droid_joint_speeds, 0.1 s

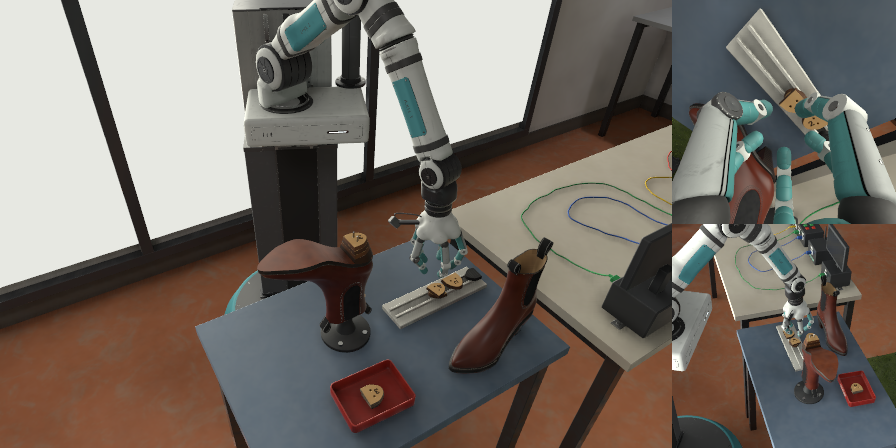R joints -40 43 106 0 25 -75, 475 347 132, 8 7 -99, -41 91 3, 51, tips 0 -34 147, 32 -11 147, 20 27 147, -20 27 146, -32 -10 147. Torso joints 748. Base. Camera 1348 49 951, -79 5 -62, 7 100 0

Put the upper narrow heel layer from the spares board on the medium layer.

[-0.11, 0.45, -0.41, 0.03, 0.23, -0.42, 0.67, 0.000, 0.000, 0.000, 0.000, 0.000, 0.000, 0.000, 0.000, 0.000, 0.000, 0.000, 0.000, 0.000, 0.000, 0.000, 0.001, 0.000, 0.000, 0.00]
